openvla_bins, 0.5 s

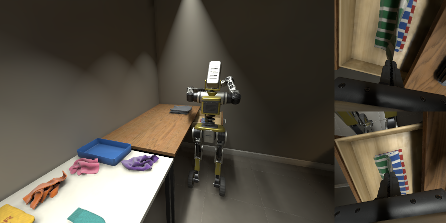R 487 -24 1775, 3 96 29, -96 -6 28, 3. L 558 -96 2000, 3 96 29, -96 -5 28, 3. Base. Camera 1430, -3 -96 -29

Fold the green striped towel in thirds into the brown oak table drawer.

94 156 149 128 128 128 14 94 157 149 128 128 128 13 128 128 128
